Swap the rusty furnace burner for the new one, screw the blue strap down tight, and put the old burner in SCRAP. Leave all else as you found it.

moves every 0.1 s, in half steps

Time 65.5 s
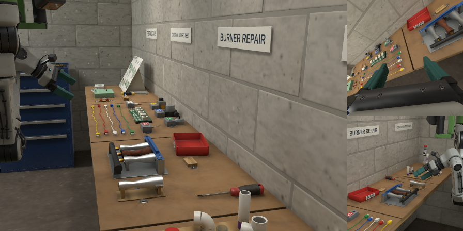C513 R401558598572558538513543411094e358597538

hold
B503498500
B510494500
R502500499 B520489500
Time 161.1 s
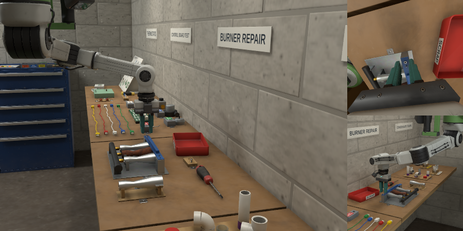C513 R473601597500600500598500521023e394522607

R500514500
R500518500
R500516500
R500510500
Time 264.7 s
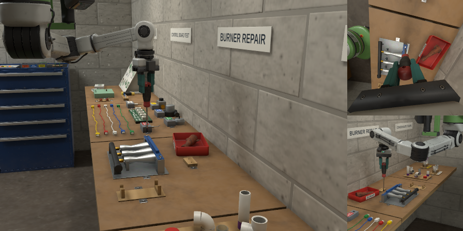C513 R473558595500600501579499561031e394518607

R513486449500438500500e531496499
R516488434500420500500e534490500
R519486423498408501500e542498498
R520486420498404501500e552502494
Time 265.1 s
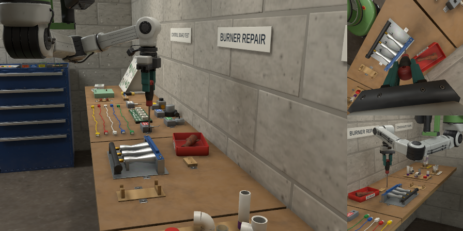C513 R477555582500600501535499594031e401518607

R518490421500402500500e551506493
R516494421499402498500e552506490
R516498421499402498500e550492491
R512502423500404500500e552492490
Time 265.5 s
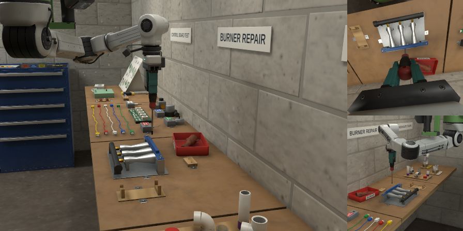C513 R481554565500600501466499594031e412518605

R510506422500404500500e551500488
R509512420499404498500e550496486
R507514421499402498500e550498484
R505514422499404498500e553504480
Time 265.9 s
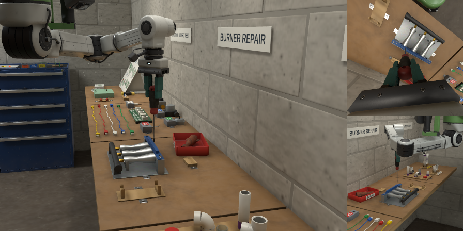C513 R482556550500600501418500557031e424517602

R504514429498414501500e552500478
R505512438498426501500e543496483
R503508455500444500500
R502506471499464498500
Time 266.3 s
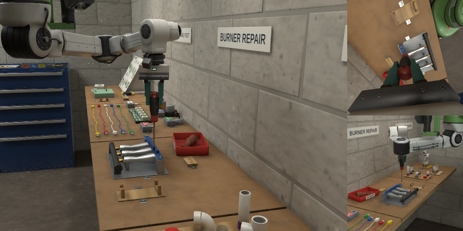C513 R484559535500600501400500498031e434517598

R501502486499482498500
hold
hold
hold
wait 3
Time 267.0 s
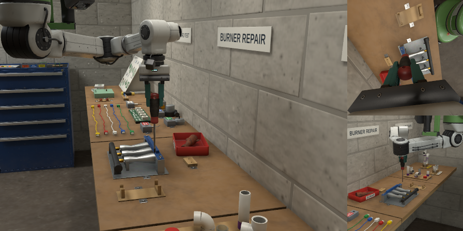C513 R484559533500600500401500490031e435517597

R508502502500498500500
R516506505
R523512508e507488496
R523514508e504484500
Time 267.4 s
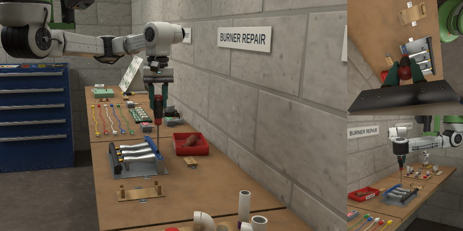C513 R487561534500600501401500489031e435517597

R516514505500500500500
R505514502
R500508500
hold
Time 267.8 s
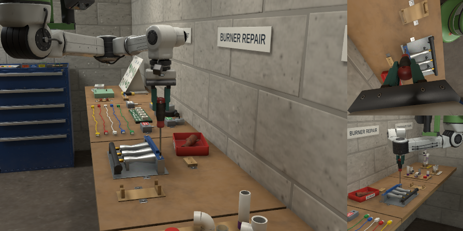C513 R489563535500600500401500489031e436517597

hold
R500504500500550500500
R500506500500600500500e498496501
R499506498500620500500
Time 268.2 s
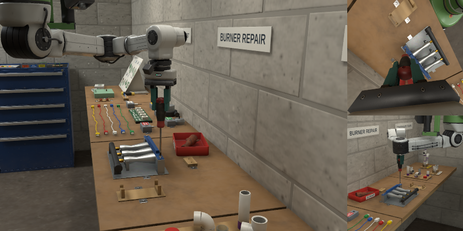C513 R489563535500600500406500534031e436516597

R499506498500622500500e503506496
R499506498501622502500
R499506498501622502500
R497506499500622500500
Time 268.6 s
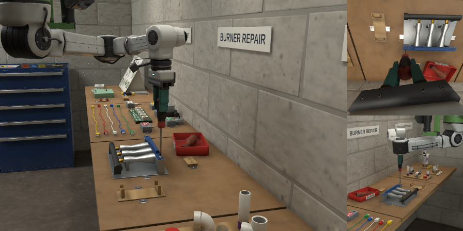C513 R489563534500600500467500594031e436516596

R497506499500622500500
R498506501500622500500
R498506501500624500500
R498506501500624500500
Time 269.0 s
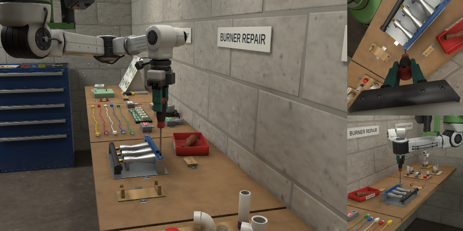C513 R489563534500600499552501585031e436516597

R497506499502622499500
R498506501502622499500
R498506501500622500500
R499506503500622500500
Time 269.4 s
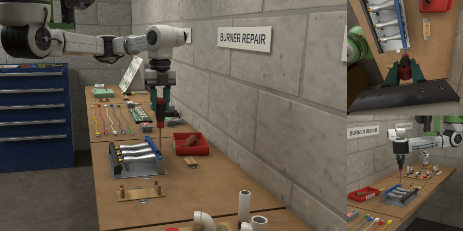C513 R488563534500600500599500514031e436516597

R498506501502624499500
R499506503502624499500
R499506503500622500500
R499506503500622500500
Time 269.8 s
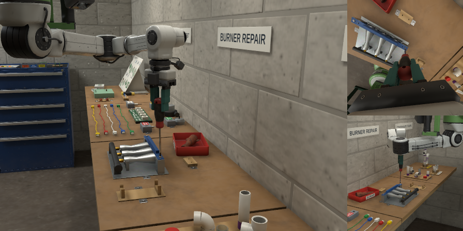C513 R488563535500600500580500440031e435516597

R501506502502624499500
R501506502502624499500
R501506502500614500500e501512497
R501506502500572500500
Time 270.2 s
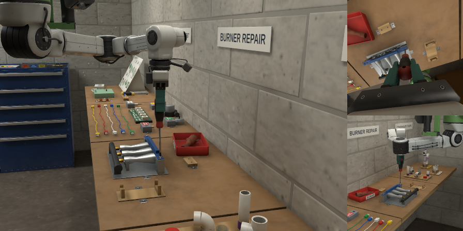C513 R488564535500600500499500400031e435516597

R500506500500528500500
hold
hold
R500500500
R498496501502492499500
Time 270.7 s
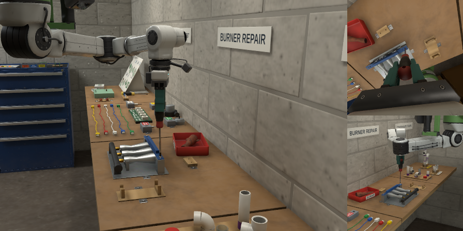C513 R488564535500600500494500400031e435517597

R497496499502452499500
R497496499502408499500e502498499
R499498498500384500500e499488503
R499498498500380500500
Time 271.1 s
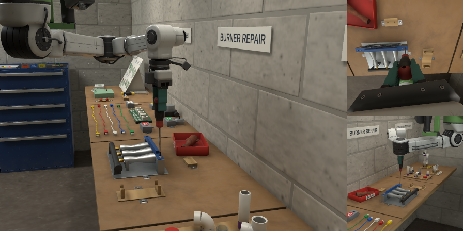C513 R488563535500600500548500412031e435516597

R499500498500378500500
R501500497500378500500e504510495
R501500497500380500500e504494498
R499498498500380500500e499486503
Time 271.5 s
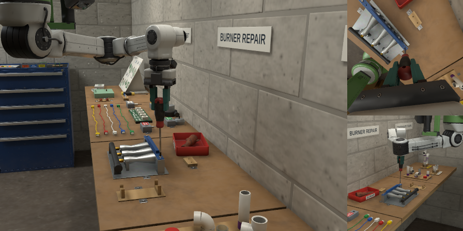C513 R488563534500600500598500481031e436517597

R500498500500378500500
R500498500500378500500
R502500499500378500500e504508495
R502500499500378500500e504492498
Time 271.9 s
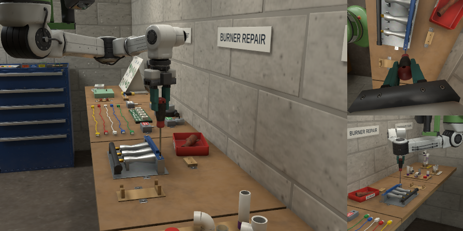C513 R488563534500600500583500556031e436517596

R502498499500378500500e501486502
R500498500500380500500
R501500502500380500500
R501500502500378500500e501510497
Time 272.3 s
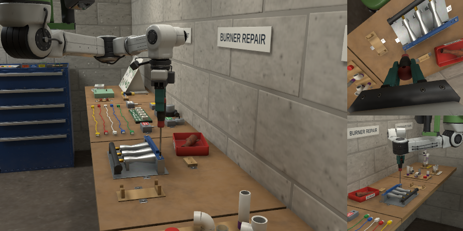C513 R489563534500600500509500600031e436517596

R500500500500378500500e502490499
R500498500500378500500
R499498503500378500500e498498501
R499500503500380500500
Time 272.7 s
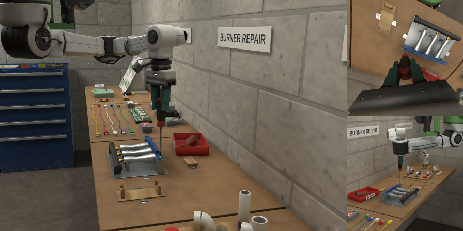C513 R489563535500600500421500561031e436517597

R498500501500380500500e498502501
R498500501500386500500e500492500
R500502500501428502500
R500508500501480502500
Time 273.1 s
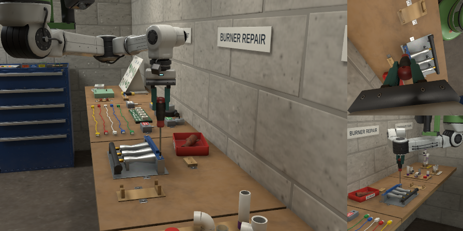C513 R489563535500600500400500494031e436516597

R500508500500544500500e500496500
R500506500500594500500e500502500
R499506498500618500500
R499506498501624502500
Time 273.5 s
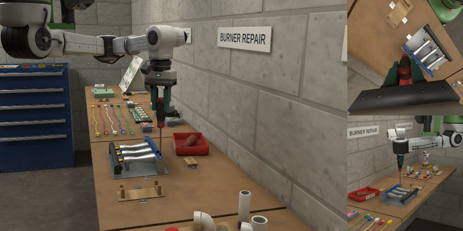C513 R489564535500600500406500533031e436516597

R499506498500624500500
R499506498500624500500
R499506498501624502500
R499506498501624502500
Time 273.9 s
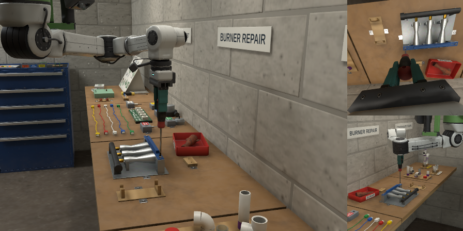C513 R489564534500600500477500597031e436516596

R498506501500624500500
R498506501500624500500
R498506501500622500500
R498506501500622500500
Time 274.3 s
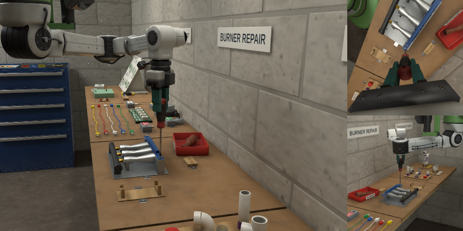C513 R489564534500600500552500585031e436516597

R498506501500624500500
R498506501500624500500
R498506501500624500500
R498506501500624500500
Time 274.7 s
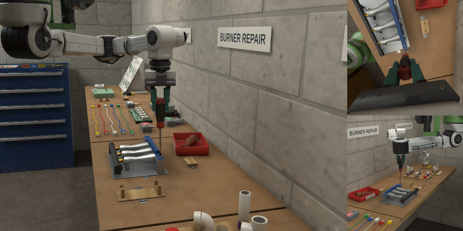C513 R488564534500600500600500503031e436516597

R498506501500624500500
R498506501500624500500
R499506503500624500500
R499506503500624500500
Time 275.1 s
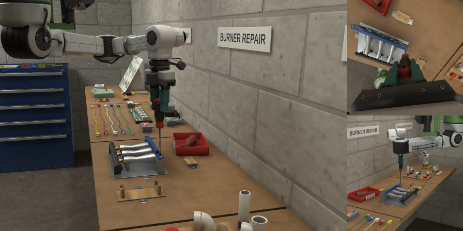C513 R488564535500600500565500424031e435516597

R501506502500624500500
R500506500501616502500
R500506500501574502500
R498506501500530500500
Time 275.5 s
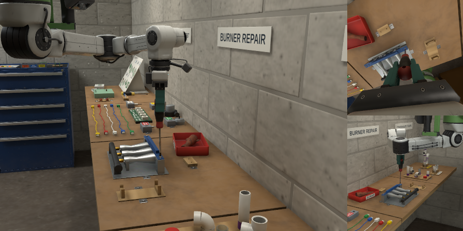C513 R488564535500600500496500400031e435516597

hold
R500506500
hold
R500500500
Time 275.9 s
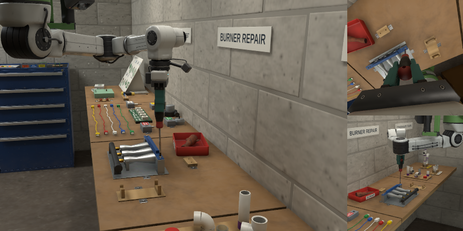C513 R488564535500600500494500400031e435516597

R500496500501494502500
R500496500501452502500
R497496499502406499500
R497498499502384499500
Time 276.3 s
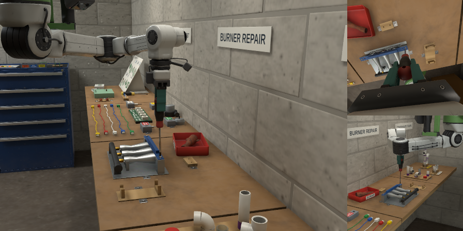C513 R488563535500600500528500404031e435517597

R499500498500380500500e502492499
R501500497500380500500
R499498498500378500500e502494499
R499500498500378500500
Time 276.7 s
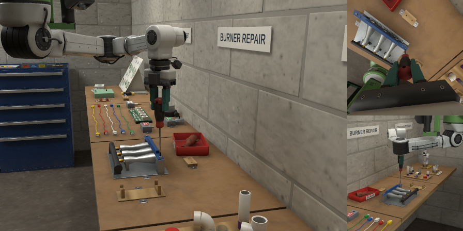C513 R488563534500600500592500460031e436516597

R500498500500378500500
R502500499500380500500e502496499
R501500497500380500500e501484502
R500498500502378499500
